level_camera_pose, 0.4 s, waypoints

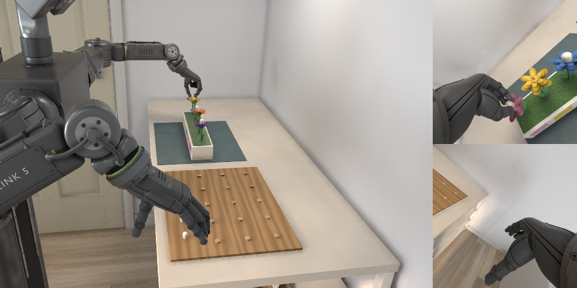R -56 375 482, 0 100 0, 100 0 8, 81, tips 13 -10 103, 18 89 104, 3 90 105, -11 90 102, -24 88 86. L -80 512 1585, 0 100 0, -99 0 -16, 10, tips 13 -28 104, 20 -51 105, 5 -51 106, -8 -34 53, -18 -33 48. Base. Camera 661, 2 42 91, 100 -4 0
R486594371500600500600500508081t500500500i500500500m500500500r500500500l500500500 L480628646500600500401500484010t500500500i500500500m500500500r500500500l500500500 B500500500

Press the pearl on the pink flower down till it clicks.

L480622644500600500401500484023t500507500i500494500m500493500r500500502l500500502
